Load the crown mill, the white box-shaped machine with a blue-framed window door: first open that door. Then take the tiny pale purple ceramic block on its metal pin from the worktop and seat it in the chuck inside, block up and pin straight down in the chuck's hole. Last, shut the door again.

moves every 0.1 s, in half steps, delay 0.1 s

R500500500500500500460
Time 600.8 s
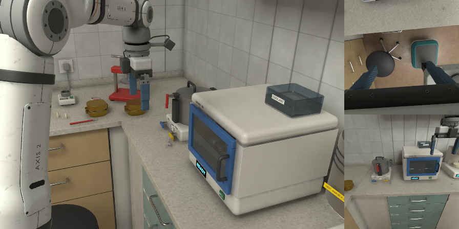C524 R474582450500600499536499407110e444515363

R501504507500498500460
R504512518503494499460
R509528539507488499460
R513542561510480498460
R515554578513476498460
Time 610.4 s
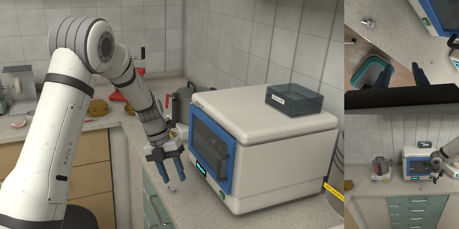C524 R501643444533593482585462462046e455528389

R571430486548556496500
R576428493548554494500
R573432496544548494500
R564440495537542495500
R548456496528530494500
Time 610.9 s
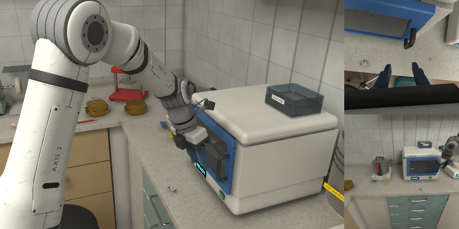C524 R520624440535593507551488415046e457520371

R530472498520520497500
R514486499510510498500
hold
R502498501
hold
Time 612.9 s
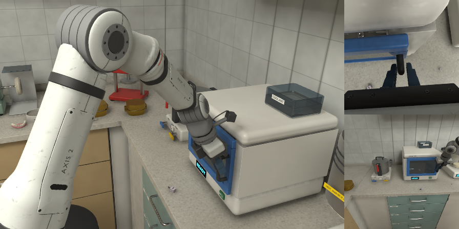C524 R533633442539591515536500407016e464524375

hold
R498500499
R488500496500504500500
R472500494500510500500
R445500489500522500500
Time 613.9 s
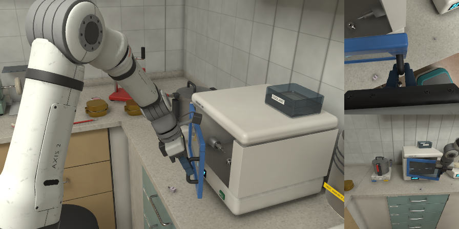C524 R508632440543590500501500400012e453521375

R394502525501540503500
R395502530501540503500
R397502540501540503500
R400502547501542503500
R406502554501542503500
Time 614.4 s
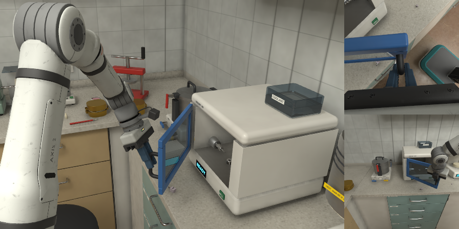C524 R480632449540590483462500408012e444523384

R411502561501540503500
R416504569502540501500
R420504573502540501500
R427504577502540501500
R436504577502538501500
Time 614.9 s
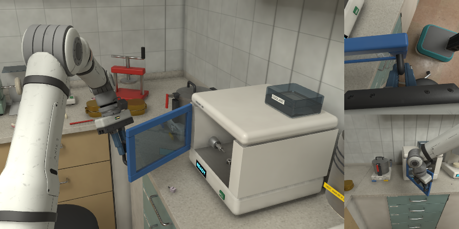C524 R458632467530590469428500430012e437535401

R447504569502532501500
R460504558502524501500
R470504539502516501500
R481504524502510501500
R485504510
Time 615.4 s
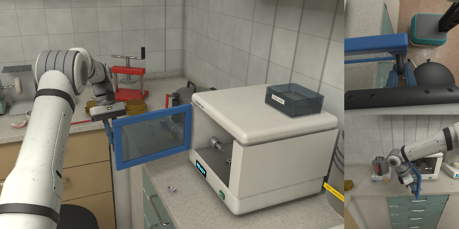C524 R449632483522590463413500451012e435551416

hold
hold
R498498499500500500500
hold
hold
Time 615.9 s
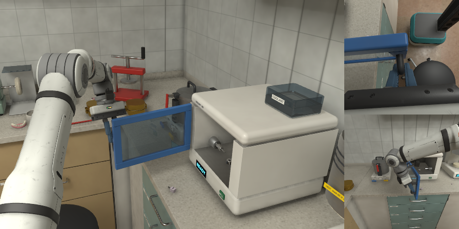C524 R448632484521590462412500452012e435553417

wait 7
R498500499500500500532
hold
hold
hold
hold
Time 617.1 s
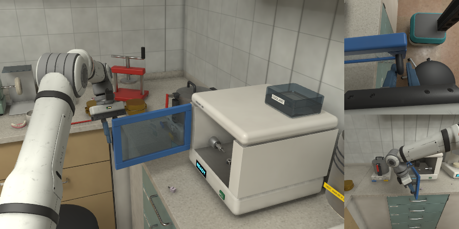C524 R448632484521590462412500452025e435553417

hold
hold
hold
R501496503
R497488505
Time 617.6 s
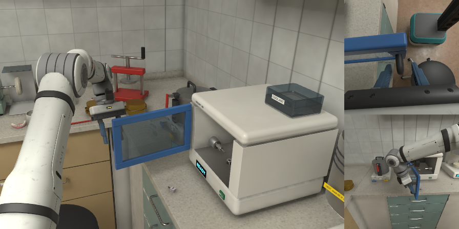C524 R448632484521590462412500452044e435553417

R494476508
R487458511500498500500
R478444507499494502500
R466434491499490506500
R460432469502486510500
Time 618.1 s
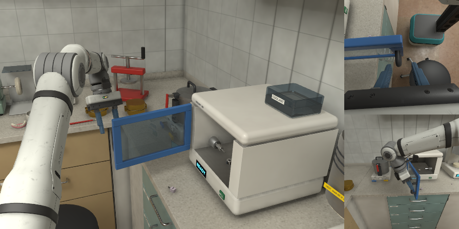C524 R444622486521590463414499449044e433552417

R462440448505482516500
R477452433506478523492
R505470423508478532500
R534488423514482537500
R557508431518486539500
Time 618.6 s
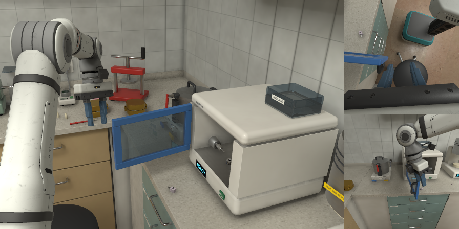C524 R440610469507595471426486434036e433533399

R572526445521490536500
R579544467523496530500
R584556483524500524500
R585564493524502519500
R587568499524504515500
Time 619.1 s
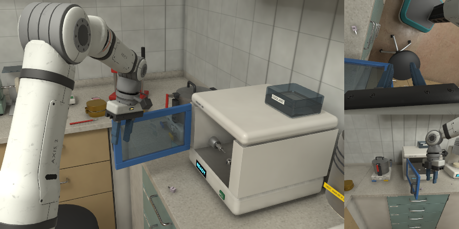C524 R460621458480598492436481426036e446524383

R587572503522504510500
R583574510520504504500
R577578521517504502500
R574580528515504501500
R573582532513504498500
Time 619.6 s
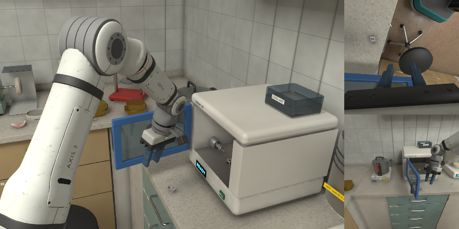C524 R482641461473596511434490425036e461529388

R569580532511504497500
R563574531511504497500
R554562526511502497500
R538542518507500495500
R521524511505502496500
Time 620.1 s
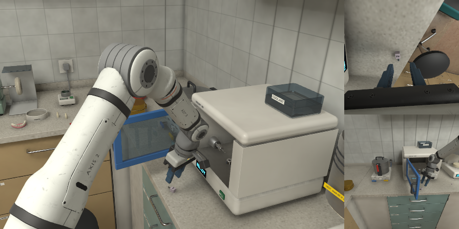C524 R499660469475595521432498427036e474543398

hold
hold
hold
R500500500
R500502500
R497506501
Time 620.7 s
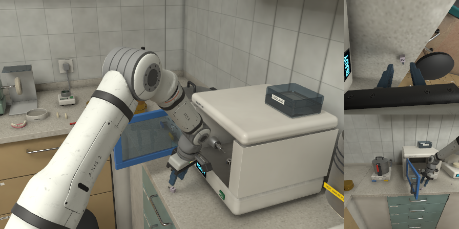C524 R501662470477595522432500427036e476545399

R495514502
R494524503
R494532503
R494534503
R492532502
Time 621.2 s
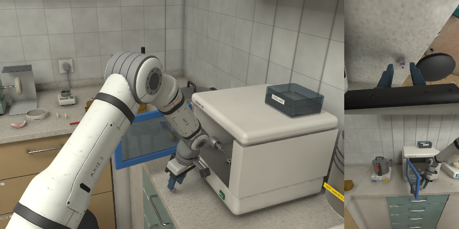C524 R499668471477595522432500427036e476548402

R495522502
R497512501502500501464
hold
hold
hold
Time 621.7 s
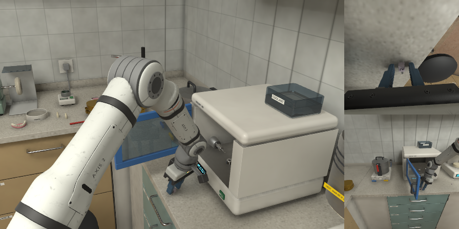C524 R498673471476594523432500427027e477551404

hold
hold
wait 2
R500498500
R500490500
R501478498496498498500
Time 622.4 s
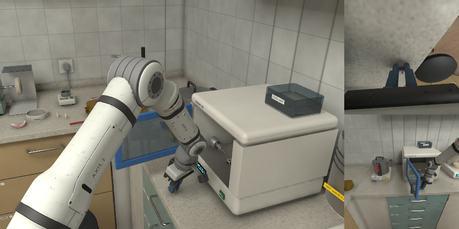C524 R498672471476594523432500427013e477551404

R501466494496492491500
R506454489492484480500
R512446486487472466500
R519440485484464453500
R529436493484458444500
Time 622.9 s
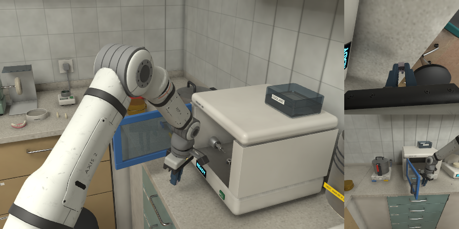C524 R501661469492599513445506417013e472544401

R538430502487456439500
R544424512489458435500
R550422517492458434500
R559424518494458435500
R567434515494460438500
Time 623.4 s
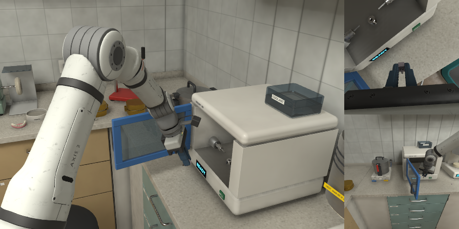C524 R512641470544589510489516402013e459535396

R578448512495464445500
R586468514494468452500
R588496522495472459500
R581518534495474466500
R571534545494478472500
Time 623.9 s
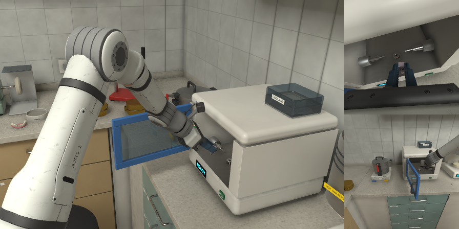C524 R534633475573563525526508404013e460535396

R561538546495480479500
R554532540499486486500
R544522528500492491500
R530512516500496496500
R519504508
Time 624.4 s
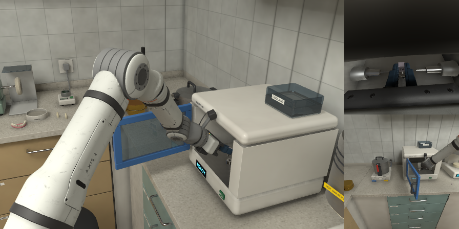C524 R548641485578553533539500408013e470547405

hold
hold
hold
R498502499
R496506498499500502500
R495510497
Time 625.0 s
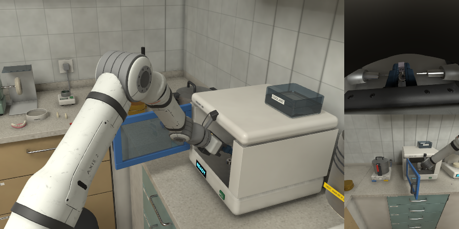C524 R550641486578553533539500408013e471549405

R496510498
R498510499
R500510500
R500508500
R500506500
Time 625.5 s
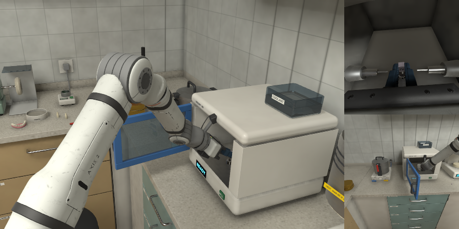C524 R549644486578554533539500408013e471550406

R500506500
R500506500
R502506501
R504506502499500502500
hold
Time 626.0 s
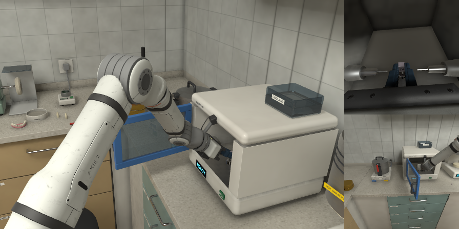C524 R549645486578553533539500408013e471551407

R505508503
hold
R504502500503500495500
R502502501504500488500
R500504500507500483500
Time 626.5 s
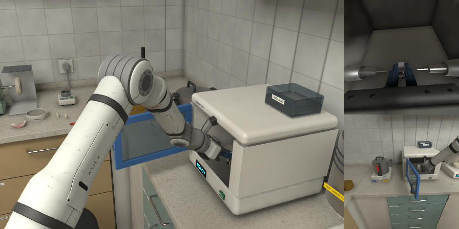C524 R549646486579552534539500408013e472551407

R498504499508500481500
R497504496508500481500
R496504498508500481500
R496506498507500488500
R498506499504500493500
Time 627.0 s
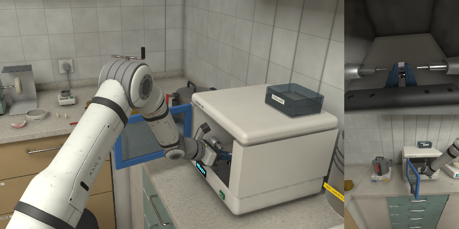C524 R548647485585537536539500408013e471555410

R498504499
R498504499501500498500
R498504499
hold
hold
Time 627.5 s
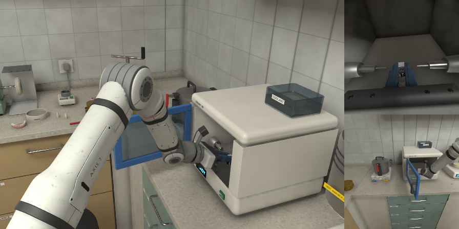C524 R548648485587533537539500408013e471556411

R500500500500500500500
hold
hold
hold
R500500500500500500514
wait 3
R498498499
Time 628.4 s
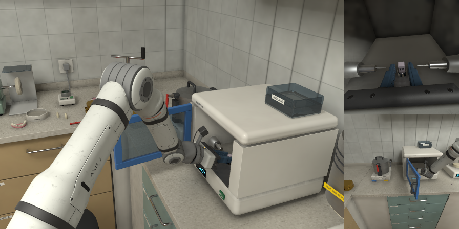C524 R548648485587533537539500408027e471556411

R493492496
R486486492
R472476485499502502500
R459468474501506503500
R447464456503512504500
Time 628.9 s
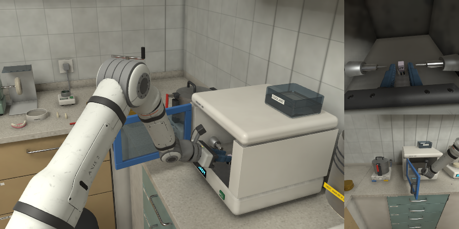C524 R545645484587534537539500408027e469553410

R435464443503516504500
R427462434502520505500
R420462433503524506500
R415458439506524506500
R409456449507520504500
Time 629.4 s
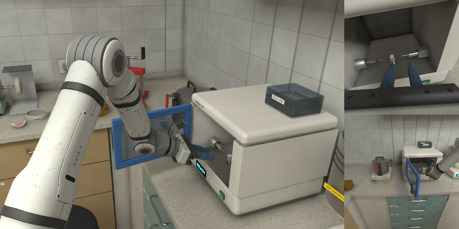C524 R527635468590536524524505403027e456539402

R403452460509518505500
R402448466511518506500
R401446470511518506500
R401448470512518507500
R401448470514516508500
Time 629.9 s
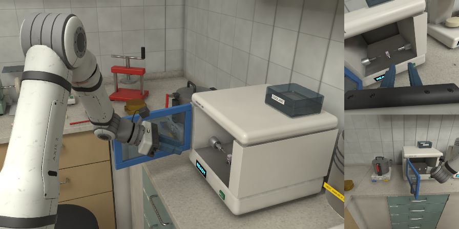C524 R501621457591539513507514401027e440528391

R400450474514518512517
R398458482514526516500
R395466494516534522500
R393478509516546529500
R393484522514552537500
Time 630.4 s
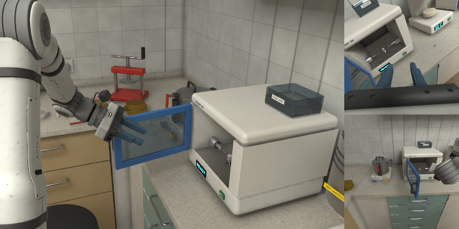C524 R474609452587549499484527405042e430522381

R401484542514550542500
R412480560516546542500
R426476576517540541500
R442478584516534538500
R460498580512528533500
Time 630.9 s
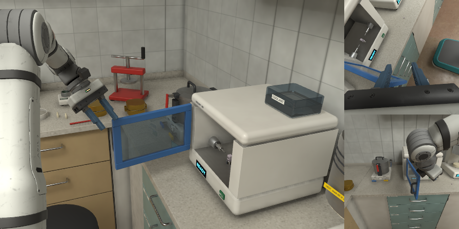C524 R449604464558578476436525427044e426528392

R477522569505524530500
R493550560497522523500
R507568551494520520500
R511572544493516517500
R511562535495514513500
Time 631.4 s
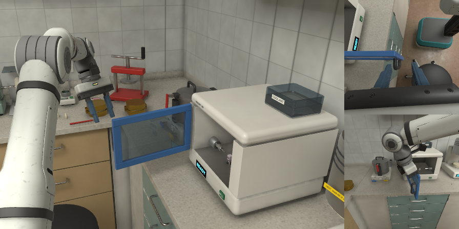C524 R443612482530590468417508445044e430543410

R507544524497510510500
R506526514499506506500
R502510505
R500504500
hold
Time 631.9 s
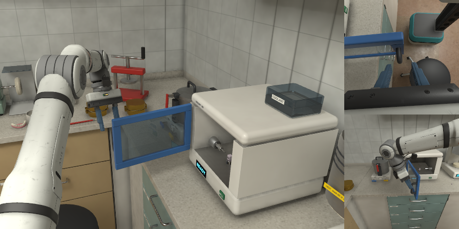C524 R445622488520591463413500452044e433554418

hold
R501504498
R504510497
R508520493
R511530488
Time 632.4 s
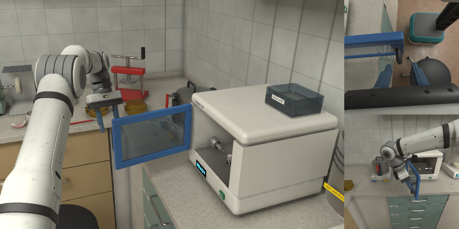C524 R445624487520591463413500451044e433554418

R512532486
R511532488
R509524491
R506514494500500500460
R502506496500500500460
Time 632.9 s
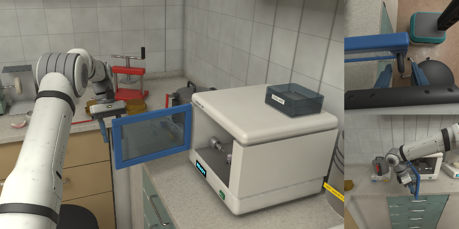C524 R448632484520591463413500451044e435553417

R500502500500500500460
R500500500500500500460
hold
hold
hold
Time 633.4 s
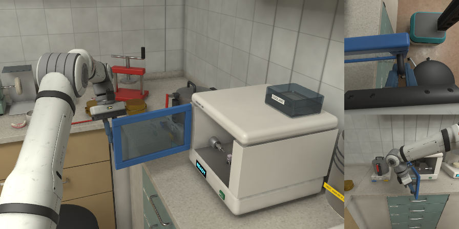C524 R448632484520591463413500451012e435553417

hold
hold
R507498488500494500500
R514498474500488500500
R529498450500478500500
R541498431500468500500
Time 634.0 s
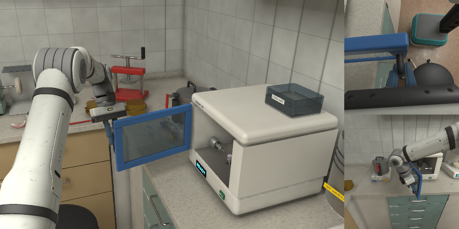C524 R450633480523591464416500446012e435549415

R556498421500462500500
R566498419500460500500
R575498422500460500500
R581498428500460500500
R587498435500460500500
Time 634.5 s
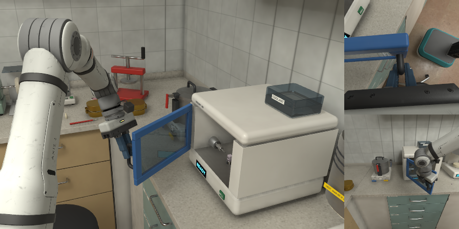C524 R466633458534591476442500418012e439531397

R590498441501458498500
R594496450501458498500
R599496458501460498500
R604496467501460498500
R604496474501460498500
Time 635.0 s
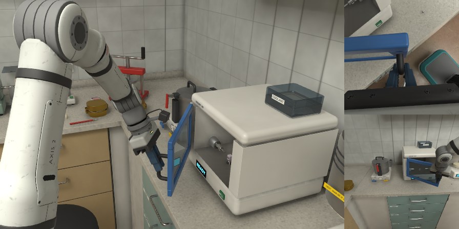C524 R491633443541591491480500402012e446522381

R604496483501460498500
R602496491501462498500
R594496498501466498500
R584496504501470498500
R572496509501474498500
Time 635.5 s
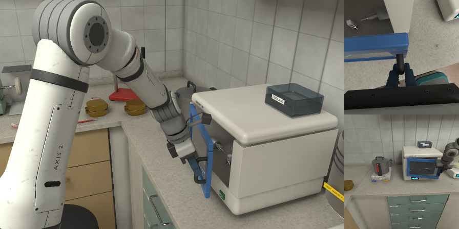C524 R518633440541591507517499402012e456521374

R561496510501478498500
R547496509501482498500
R536496508501488498500
R524496506501492498500
R513496505503496499500
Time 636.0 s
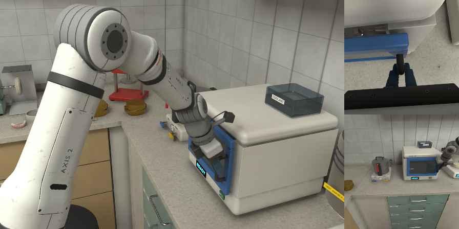C524 R531633442539591514535499406012e464523375

hold
hold
R502500501500500500500
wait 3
R502500501500500500534
hold
hold
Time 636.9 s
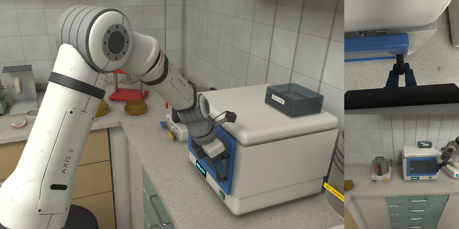C524 R532633442539591515537499407012e465524375

R499502497
hold
hold
hold
R496494500
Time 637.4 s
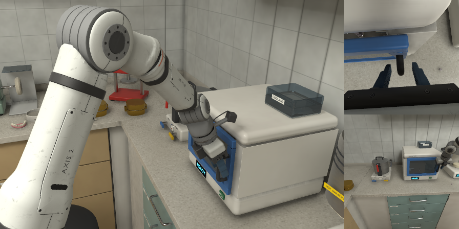C524 R533633442539591515537500407046e465524375

R492484498
R485470494
R479458493
R468446488501500498500
R458438485
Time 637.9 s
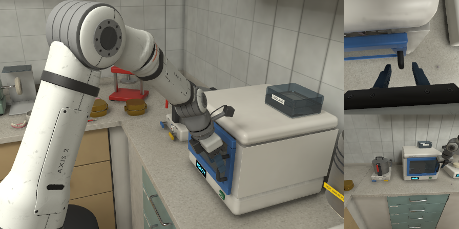C524 R530627441539591515537499407046e461521372

R455438483
R457446484
R466462487
R476476490
R488488496
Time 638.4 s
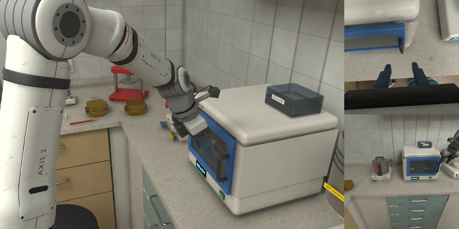C524 R519613437540590515537500407046e451515361

R496496498
R500498500
hold
R500500500502500501500
R500500500
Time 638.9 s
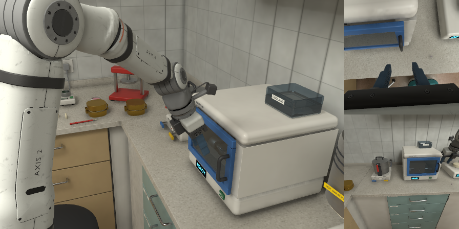C524 R517611436540591515537500407046e449515359

hold
hold
hold
hold
hold
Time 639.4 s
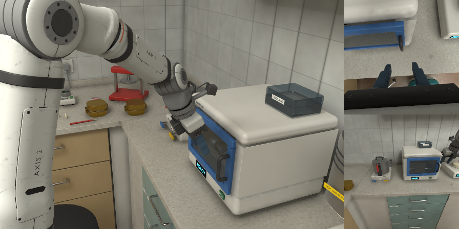C524 R517611436539591516537500407046e449515359

hold
hold
hold
hold
hold
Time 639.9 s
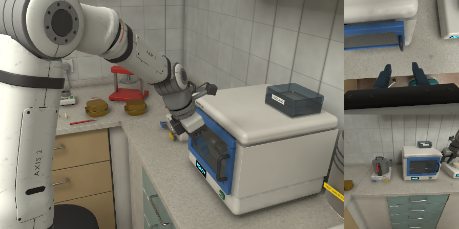C524 R517611436539591516537500407046e449515359

done
